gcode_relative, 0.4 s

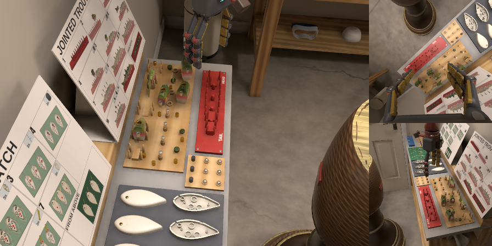R 540 -115 250, 0 -1 -100, 47 88 -1, 97. Base. Camera 397 633 852, 17 -63 -76, -96 -28 2

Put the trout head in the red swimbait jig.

G91 G1 X63.8 Y59.0 Z-37.3 A0.0 B0.3 C-23.0 S38.2
